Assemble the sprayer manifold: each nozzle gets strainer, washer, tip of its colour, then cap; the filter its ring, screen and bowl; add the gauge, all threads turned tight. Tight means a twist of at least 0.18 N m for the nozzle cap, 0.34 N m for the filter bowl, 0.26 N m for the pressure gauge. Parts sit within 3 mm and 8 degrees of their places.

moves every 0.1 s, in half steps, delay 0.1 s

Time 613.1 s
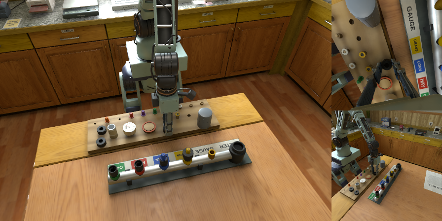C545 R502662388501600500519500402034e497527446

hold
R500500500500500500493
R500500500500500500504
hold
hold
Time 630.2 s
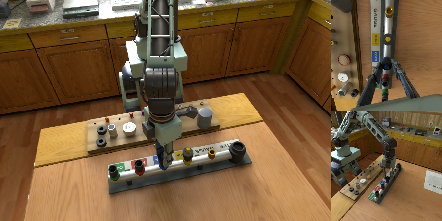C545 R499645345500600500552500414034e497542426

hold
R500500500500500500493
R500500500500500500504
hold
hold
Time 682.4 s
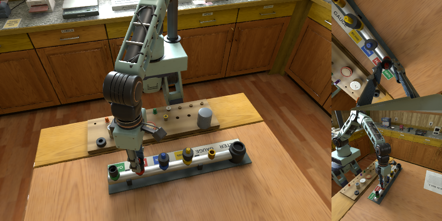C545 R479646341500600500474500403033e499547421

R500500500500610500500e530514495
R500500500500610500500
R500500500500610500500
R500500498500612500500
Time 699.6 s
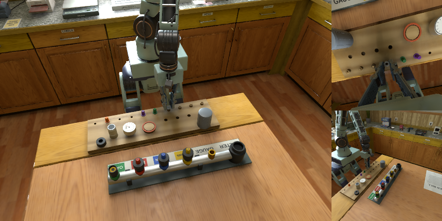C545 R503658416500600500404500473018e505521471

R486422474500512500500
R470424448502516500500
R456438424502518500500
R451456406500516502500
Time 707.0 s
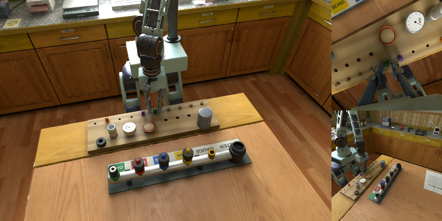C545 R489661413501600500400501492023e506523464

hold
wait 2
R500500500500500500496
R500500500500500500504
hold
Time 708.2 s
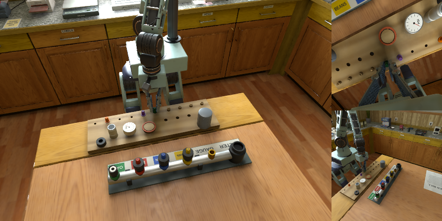C545 R489658413501600500400501492013e504522466

R492410473500508500500e439480554
R480410448500510500500
R468422424500510502500
R463444404502510502500e575526434
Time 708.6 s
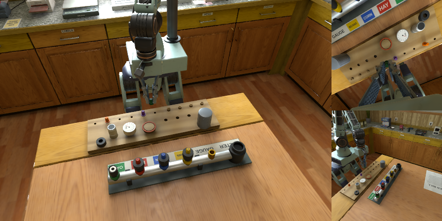C545 R485640404501600500400501498013e494518475

R462468395500508502500e580540403
R458486385500506500500e558550386
R456496385498506500500
R454500384498508500500
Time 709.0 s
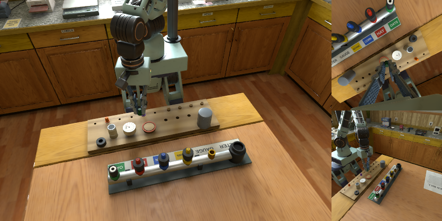C545 R477633381501600501400501504013e509526457

R456502381498506500500
R456504381498506498500
R456506385496506499500e473568405
R457508393496506501500
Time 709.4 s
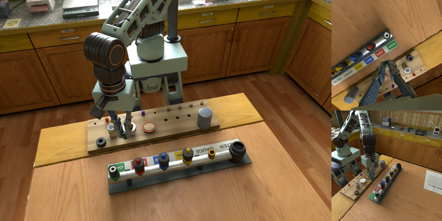C545 R467633355501600501400501509013e508540432

R466512408498506500500
R476514433498506500500
R486518460496506501500
R495510483
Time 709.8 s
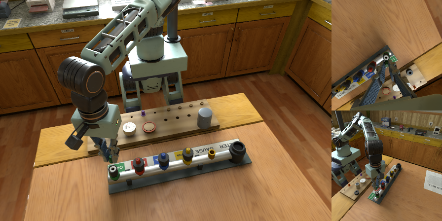C545 R461636338500600501401500513013e500554416

R499504494
R500500498
hold
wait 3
R500512500
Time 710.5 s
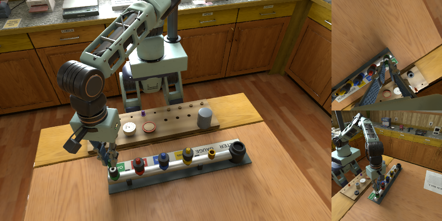C545 R461637336500600500401500514013e499556414

R500522500
R500522498
R500516500
R500514500
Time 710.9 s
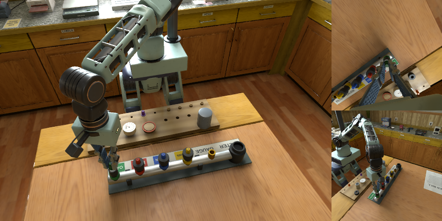C545 R461640336500600500401500514013e499557414

R500512500
hold
hold
hold
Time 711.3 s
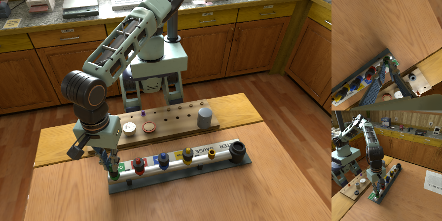C545 R461642336500600500401500514013e499558413

R500500500500500500513
hold
hold
hold
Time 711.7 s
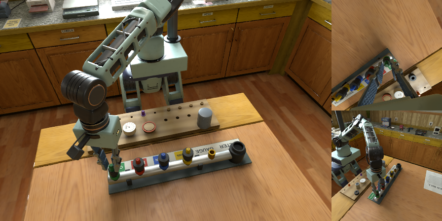C545 R461642336500600500401500514026e499558413

hold
hold
R500480500
R498462502500494500519
R494460513500468500500e494480513
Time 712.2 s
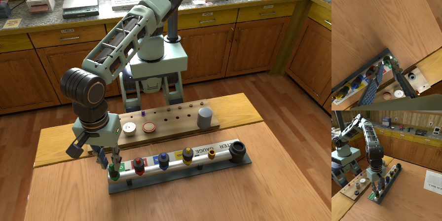C545 R461639336500600500401500514026e499557414

R486468526500438500500e491468522
R472482555500414500500e488448538
R458490581502400500500e480434552
R451496592502392500500e473432559
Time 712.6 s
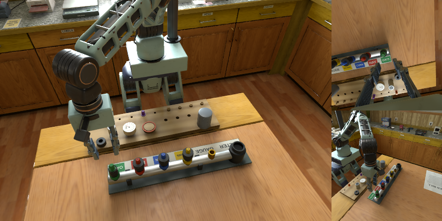C545 R456634345500600499407500463045e497549419

R453498590500392500500e467438560
R455500588500392500500e463446560
R458504583502396500500
R465528564502418502500
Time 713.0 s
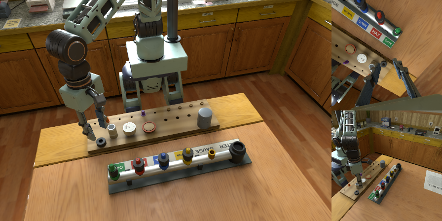C545 R445634365501600499464499407045e490535433

R478556540502444502500
R489580522502470500500
R495584509500492500500
R498568502
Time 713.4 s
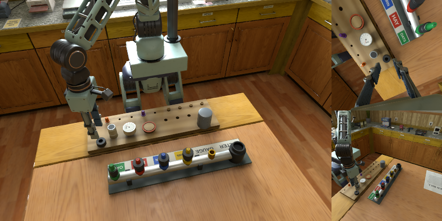C545 R441647373501600500500500400045e484533436

R500542500
R500520500500500500500
hold
hold
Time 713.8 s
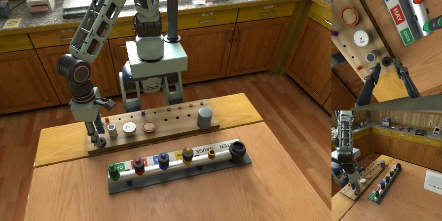C545 R441655373501600500500500400045e483536431

hold
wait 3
R500514500e507508491
R500528500
R502532500
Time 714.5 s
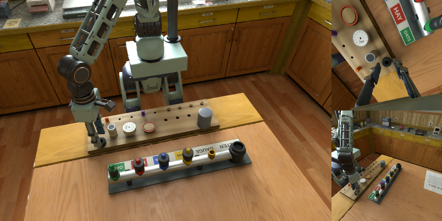C545 R441657373501600500500500400045e484537430

R500526500
R500514502
R500504500
hold
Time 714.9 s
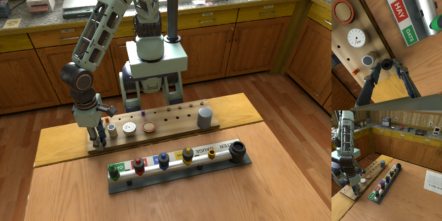C545 R441662373501600500500500400045e483539428

R500500500500500500479
R500500500
hold
hold
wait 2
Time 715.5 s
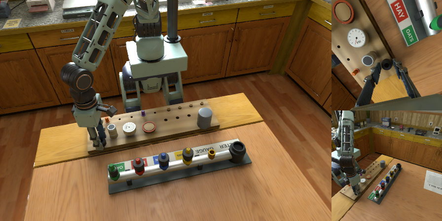C545 R441662373501600500500500400038e483539428

hold
hold
hold
hold
R500482500500498500500
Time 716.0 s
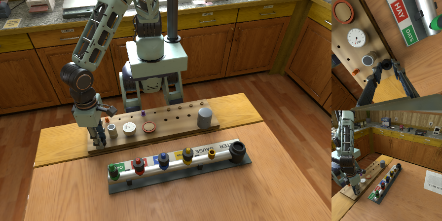C545 R441662373501600500500500400033e483539428

R500460498500492500500
R503436495500484500500
R506420489500474500500
R513406476500464500500
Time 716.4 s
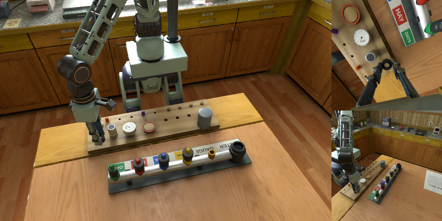C545 R441654372501600500506499400033e483535432

R520408460500458500500e507488517
R533426436502454500500
R544450416502452500500
R548478406500460500500
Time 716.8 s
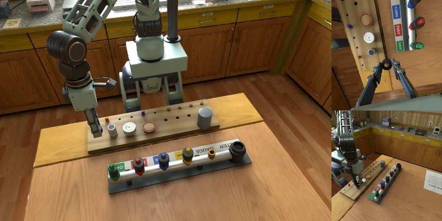C545 R446634364500600500537499407033e484533436

R552494401498466500500
R546506414498472500500
R538510428500474498500
R525512450498476498500
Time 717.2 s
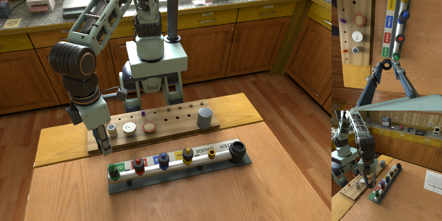C545 R457631344500600500560501420033e485542424

R516514469498478498500
R506508489
R502504498500496500500
R500500500
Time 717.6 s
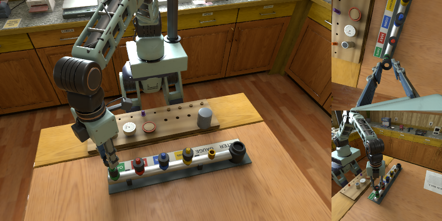C545 R460634336501600500571500430033e484547419

hold
hold
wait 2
R500512500
R500524502e510504497
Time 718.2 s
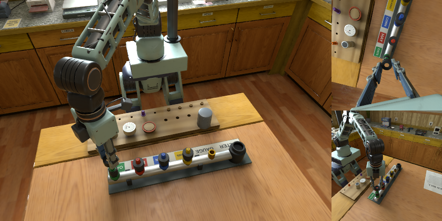C545 R460634336500600500572500430033e484547419

R500532502
R500534500
R500530500
R500524500
